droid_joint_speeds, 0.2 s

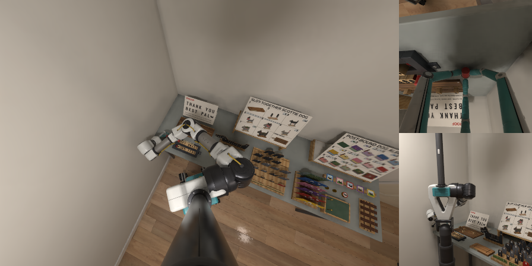R joints 69 -16 -120 78 54 -99 93, 504 127 20, 44 -47 -76, 89 31 32, 20, tips 0 -16 199, 14 9 199, -14 8 199. Torso joints 485. Base. Camera 29 -19 1144, 34 -11 -93, -31 -95 0

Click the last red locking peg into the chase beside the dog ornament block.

[0.04, 0.02, 0.04, 0.07, 0.01, -0.05, 0.01, 0.97, 0.000, 0.000, 0.000, 0.000, 0.000, 0.000, 0.000, 0.000, 0.000, 0.000, 0.000, 0.000, 0.00]
